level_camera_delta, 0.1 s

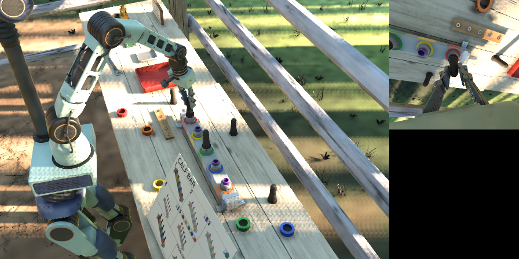R -78 1107 1458, 13 98 16, -75 0 66, 24. Base. Camera 1268, -3 65 76, 100 5 0

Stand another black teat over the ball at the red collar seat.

R500506500500500500499
